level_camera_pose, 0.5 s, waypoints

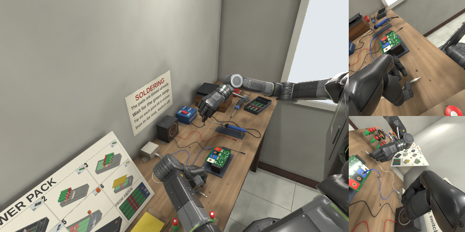R 98 531 737, -51 86 -7, -53 -37 -76, 0, tips 25 44 80, 17 46 124, 6 44 75, -10 40 66, -22 39 60. L 52 672 469, 17 98 -13, -62 0 -78, 6, tips 17 -32 106, 18 -62 108, 7 -44 74, -10 -40 66, -21 -39 60. Base. Camera 1487, -4 56 83, 100 7 0
R524633434449586493447463424000t500500500i500500500m500500500r500500500l500500500 L513668367517598487438500422006t500500500i500500500m500500500r500500500l500500500 B500500500

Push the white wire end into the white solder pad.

Rt500500499i498502500r500499500 L514673366517598487438500422006
